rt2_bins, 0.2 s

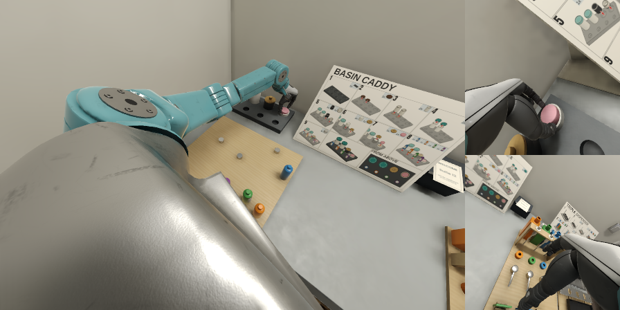R 461 -371 201, 1 0 -100, 100 0 1, 96, tips 15 -12 123, 21 106 124, 4 106 125. L 656 420 52, 0 1 -100, -100 1 0, 25, tips 15 -19 124, 15 -74 125, 7 -45 63. Base. Camera 106 59 537, 32 47 -82, 83 -56 0

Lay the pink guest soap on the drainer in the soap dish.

0 128 128 128 128 128 128 0 128 128 128 128 128 128 128 128 128 128 128 128 128 128 128 169 128 131 128 128 126 128 128 129 132 128 128 128
